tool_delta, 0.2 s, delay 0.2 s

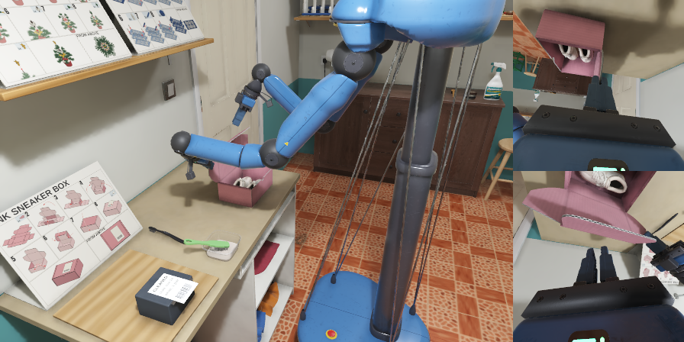R -100 495 1417, -48 87 -2, 10 3 -99, 12. L -203 615 1258, 28 71 65, -91 -2 42, 2. Base. Camera 807, -1 46 89, 100 3 0

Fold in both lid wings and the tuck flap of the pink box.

R538413491482492450524 L500500500500500500498 B500500500
